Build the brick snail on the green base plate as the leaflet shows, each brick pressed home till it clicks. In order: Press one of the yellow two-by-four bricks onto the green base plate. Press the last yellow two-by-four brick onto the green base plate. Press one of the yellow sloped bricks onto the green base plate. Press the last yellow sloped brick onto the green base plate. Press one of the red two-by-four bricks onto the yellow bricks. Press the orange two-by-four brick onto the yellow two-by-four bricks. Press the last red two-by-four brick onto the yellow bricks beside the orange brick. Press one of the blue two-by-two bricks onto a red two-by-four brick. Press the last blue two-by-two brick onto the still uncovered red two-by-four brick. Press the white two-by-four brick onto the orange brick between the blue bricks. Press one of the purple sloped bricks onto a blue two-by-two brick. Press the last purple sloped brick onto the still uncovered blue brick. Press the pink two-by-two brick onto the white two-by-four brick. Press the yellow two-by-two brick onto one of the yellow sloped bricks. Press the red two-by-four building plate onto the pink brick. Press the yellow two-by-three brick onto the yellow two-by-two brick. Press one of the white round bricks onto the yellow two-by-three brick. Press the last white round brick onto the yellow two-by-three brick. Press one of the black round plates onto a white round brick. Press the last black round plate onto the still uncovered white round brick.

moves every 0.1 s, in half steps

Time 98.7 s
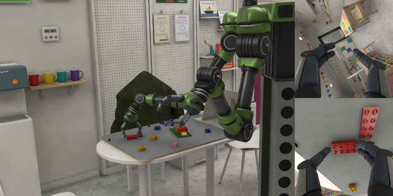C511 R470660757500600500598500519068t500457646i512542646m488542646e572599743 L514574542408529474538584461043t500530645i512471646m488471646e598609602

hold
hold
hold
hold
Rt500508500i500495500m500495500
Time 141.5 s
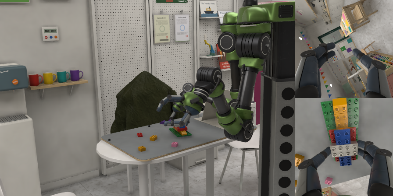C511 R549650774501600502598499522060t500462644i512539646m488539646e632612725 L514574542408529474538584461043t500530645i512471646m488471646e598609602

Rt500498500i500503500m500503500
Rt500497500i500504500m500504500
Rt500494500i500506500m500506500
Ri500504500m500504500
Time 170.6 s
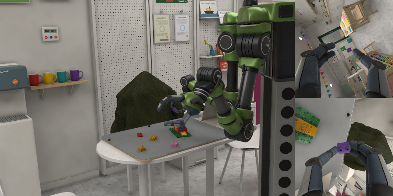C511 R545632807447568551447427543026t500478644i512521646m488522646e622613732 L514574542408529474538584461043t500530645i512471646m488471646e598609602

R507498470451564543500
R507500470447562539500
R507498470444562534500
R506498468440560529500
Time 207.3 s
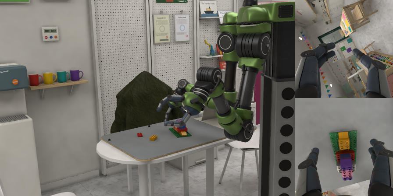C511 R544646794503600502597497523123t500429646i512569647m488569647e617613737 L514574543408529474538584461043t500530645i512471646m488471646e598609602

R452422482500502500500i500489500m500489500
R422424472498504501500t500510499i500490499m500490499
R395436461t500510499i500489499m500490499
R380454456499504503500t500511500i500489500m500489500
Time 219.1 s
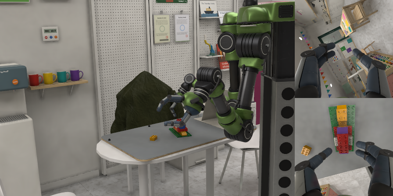C511 R550635775498600501597502526071t500455643i512544645m488544645e628613727 L514574542408529474538584461043t500530645i512471646m488471646e598609602

Rt500464506i500533506m500534506
Ri500519501
Rt500490499i500512499m500512499
Rt500496499
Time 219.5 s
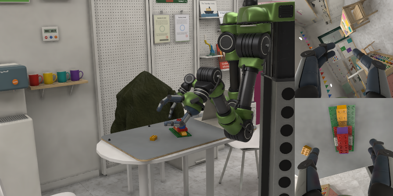C511 R550635775498600501597502526126t500426646i512572647m488572647e628613727 L514574542408529474538584461043t500530645i512471646m488471646e598609602

hold
R500496500500490500500t500509500i500491500m500490500
R496490498500472500500t500512500i500488500m500488500
R490484495500448500500t500512500
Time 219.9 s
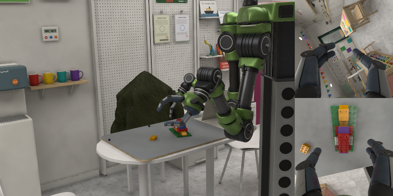C511 R549635775498600501594501534112t500434646i512564647m488564647e627613727 L514574542408529474538584461043t500530645i512471646m488471646e598609602

R483482491500428500500t500510499i500490499m500491499
R476484487499416503500t500511499i500490499m500490499
R474486483502414508500t500511500i500489500m500489500
R471488480506416517500t500512500i500488500m500488500
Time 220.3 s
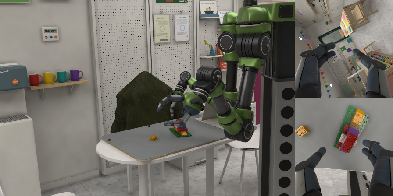C511 R545632772495600501569502572088t500447645i512552647m488553647e621613733 L514574543408529474538584461043t500530645i512471646m488471646e598609602

R469490476511422530500t500513500i500488500m500488500
R467492476517428539500t500512500i500488500m500488500
R466494474522430545500t500512500i500488500m500488500
R465496472528432546500t500512500i500488500m500488500
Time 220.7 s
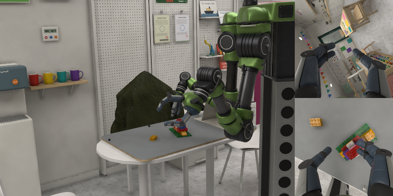C511 R539631768473596505532504594060t500462645i512538647m488539647e621613733 L514574542408529474538584461043t500530645i512471646m488471646e598609602

R465498472535432542500t500503500i500498500m500497500
R466498474542432538500t500504500i500497500m500497500
R469500476548432534500t500503500i500497500m500497500
R473500479554434528500t500504500i500495500m500495500
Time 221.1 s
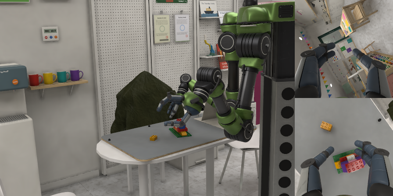C511 R533631764450586512496484599049t500467646i512534647m488534647e625613730 L514574542408529474538584461043t500530645i512471646m488471646e598609602

R474500481558434523500t500501500i500499500m500499500
R478500483562434518500t500504499i500497499m500497499
R479500485564434513500t500501500i500498500m500498500
R482500485562434507500t500503500i500497500m500497500
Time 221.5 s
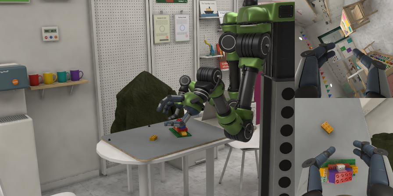C511 R528631762436574519465450579044t500470645i512531646m488531646e629613729 L514574542408529474538584461043t500530645i512471646m488471646e598609602

R483500487564434501500t500505499i500496499m500496499
R484498489563434497500t500499500i500499500m500499500
R485498490564434494500t500498500
R485498490564432489500
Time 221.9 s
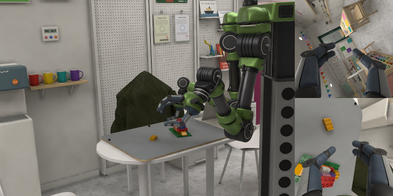C511 R525631760430568519441429538042t500470645i512529646m488529646e629613730 L514574542408529474538584461043t500530645i512471646m488471646e598609602

R485500490564432487500
R485500490562434483500
R484500489560434480500
R482500490557434475500
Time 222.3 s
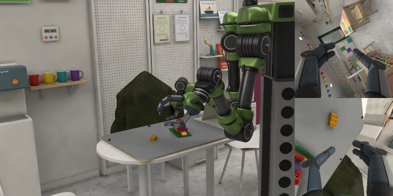C511 R522631758429569516429430487043t500469645i512529646m488529646e628613731 L514574542408529474538584461043t500530645i512471646m488471646e598609602

R481500488557434470500
R479502489554434465500
R478502487551434460500
R476502487546434456500
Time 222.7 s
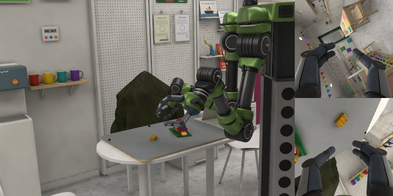C511 R519631756438578513431455443043t500469645i512529646m488529646e622613733 L514574542408529474538584461043t500530645i512471646m488471646e598609602

R473502486540436450500
R469504484535436446500
R468508482529436443500
R465512481520436441500
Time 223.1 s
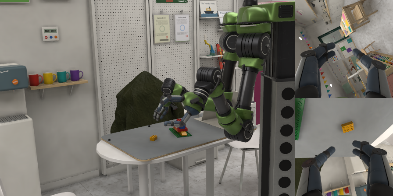C511 R514633753460591511450488414043t500469645i512529646m488529646e609612733 L514574542408529474538584461043t500530645i512471646m488471646e598609602

R463514481511438437500
R464518482502440438500
R464522482494440440500
R467526485493434450500
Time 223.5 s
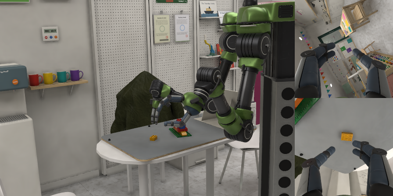C511 R508636750491600503481502402043t500469645i512529646m488529646e593609732 L514574542408529474538584461043t500530645i512471646m488471646e598609602

R474528488496424470500
R479530489498414485500
R485532490498410497500
R488534491498408501500
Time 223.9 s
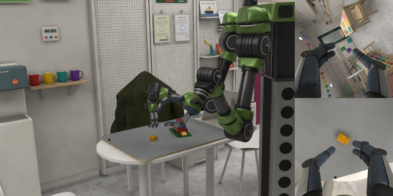C511 R505642748501600500528500404043t500469645i512529646m488529646e591608732 L514574542408529474538584461043t500530645i512471646m488471646e598609602

R491536494499406503500
R492538495499406503500
R495538496499406503500
R496534498499412503500
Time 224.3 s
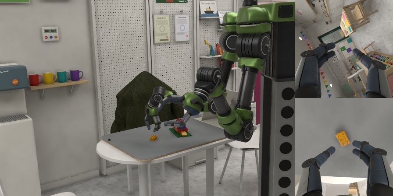C511 R503648746501600501573499432043t500469645i512529646m488529646e599611733 L514574542408529474538584461043t500530645i512471646m488471646e598609602

R500530500499424503500
R501524502499442503500
hold
hold
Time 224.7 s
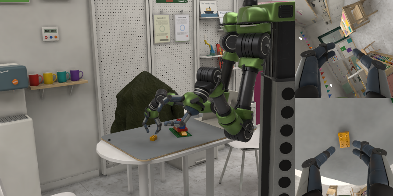C511 R503652747500600501590500457043t500469645i512529646m488529646e603611734 L514574542408529474538584461043t500530645i512471646m488471646e598609602

hold
hold
hold
R504526500498500501500
R505550501
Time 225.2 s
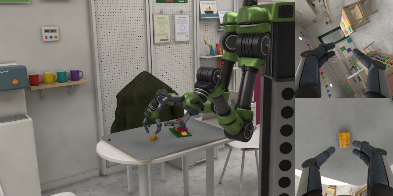C511 R503653746500600500591500458043t500469645i512529646m488529646e604612734 L514574542408529474538584461043t500530645i512471646m488471646e598609602

R505556501
R503542501
R503522501
R503510501
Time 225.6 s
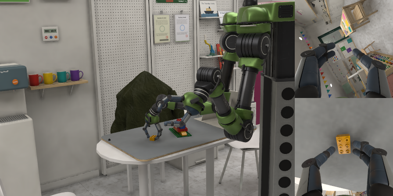C511 R503660746500600500591500458043t500469645i512529646m488529646e605612734 L514574542408529474538584461043t500530645i512471646m488471646e598609602

hold
hold
hold
Rt500508500i500492500m500492500
Rt500511500i500488500m500488500
